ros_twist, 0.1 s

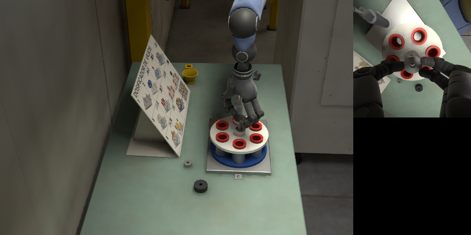R 620 -124 968, 0 0 -100, -74 67 0, 33, tips 0 -28 158, 15 27 160, -15 27 160. Base. Camera 567 1258 2009, 15 -79 -60, -99 -17 -3

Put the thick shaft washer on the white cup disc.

twist: {linear: {x: 0.003, y: -0.001, z: -0.024}, angular: {x: 0.00, y: 0.00, z: 0.00}}
gripper: {position: 0.018}
thumb: {thumb_x: 0.000, thumb_y: 0.000, thumb_z: 0.000}
index: {index_x: 0.000, index_y: 0.000, index_z: 0.000}
middle: {middle_x: 0.000, middle_y: 0.000, middle_z: 0.000}
cmd_vel: {linear: {x: 0.000, y: 0.000}, angular: {z: 0.00}}
